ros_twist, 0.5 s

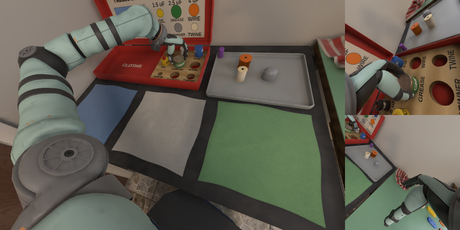R 477 -203 272, 0 0 -100, 96 29 0, 81, tips 13 -10 103, 18 89 104, 3 90 105. L 597 377 46, 0 0 -100, -90 43 0, 39, tips 12 -11 104, 18 -62 105, 4 -63 105. Base. Head 38 42. Camera 226 52 385, 33 46 -83, 58 -79 -20

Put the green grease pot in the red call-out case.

right_twist: {linear: {x: 0.000, y: 0.000, z: 0.000}, angular: {x: 0.00, y: 0.00, z: 0.00}}
right_gripper: {position: 0.081}
right_thumb: {thumb_x: 0.000, thumb_y: 0.000, thumb_z: 0.000}
right_index: {index_x: 0.000, index_y: 0.000, index_z: 0.000}
right_middle: {middle_x: 0.000, middle_y: 0.000, middle_z: 0.000}
left_twist: {linear: {x: 0.000, y: 0.001, z: -0.014}, angular: {x: 0.00, y: 0.00, z: 0.00}}
left_gripper: {position: 0.024}
left_thumb: {thumb_x: 0.003, thumb_y: 0.001, thumb_z: 0.000}
left_index: {index_x: 0.000, index_y: 0.000, index_z: 0.000}
left_middle: {middle_x: 0.000, middle_y: 0.000, middle_z: 0.000}
cmd_vel: {linear: {x: 0.000, y: 0.000}, angular: {z: 0.000}}
head: {pan: 0.00, tilt: 0.00}
